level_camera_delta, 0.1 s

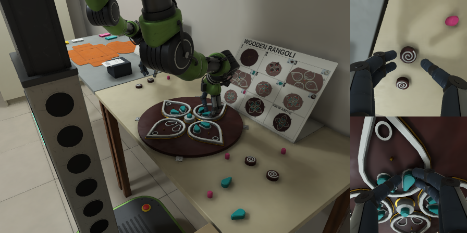R 115 562 921, -4 100 -3, 49 0 -87, 21, tips 0 -21 146, 12 15 145, -12 18 147. L -161 552 1324, 0 100 0, 82 0 -57, 42, tips 0 30 145, 12 -29 147, -12 -29 147. Base. Camera 598, -2 53 85, 100 5 0

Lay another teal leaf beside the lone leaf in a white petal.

R499498499500500500502t500501500i500504501m500502500 L500500500500500500501t500500500i500499500m500500500 B500500500
